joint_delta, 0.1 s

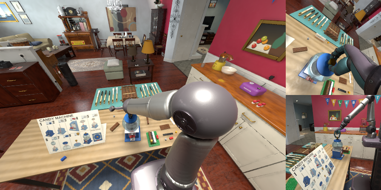R joints -15 9 11 122 -49 24 71, 465 145 286, -1 1 -100, 100 -8 -1, 20, tips 14 29 124, 25 64 125, 5 65 125, -10 43 56, -22 42 51. Torso joints 755. Base. Camera 24 138 854, 73 -15 -66, -20 -98 0

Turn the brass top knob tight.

R408546479447460700778485t505531487i497484494m500485494r500500500l501499500 B500500500
